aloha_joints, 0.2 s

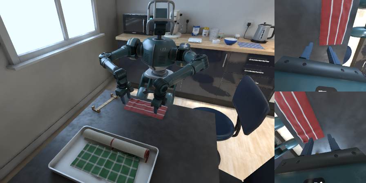R joints 88 19 -87 72 -81 95 -25, 508 -70 102, -18 8 -98, 96 -20 -20, 48. L joints 104 24 -116 67 -57 86 -64, 522 153 104, -26 -8 -96, -95 19 24, 48. Torso joints 275. Base. Camera 1261 316 705, -78 -32 -54, -38 93 0
[1.809, 0.417, -2.016, 1.178, -1.003, 1.504, -1.112, 0.44, 1.537, 0.337, -1.512, 1.260, -1.421, 1.655, -0.431, 0.43, 0.275, 0.000, 0.000, 0.000]

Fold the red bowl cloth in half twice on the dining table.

[1.778, 0.380, -1.979, 1.184, -1.026, 1.518, -1.312, 0.44, 1.565, 0.361, -1.569, 1.458, -1.471, 1.553, -0.011, 0.43, 0.274, 0.000, 0.000, 0.000]
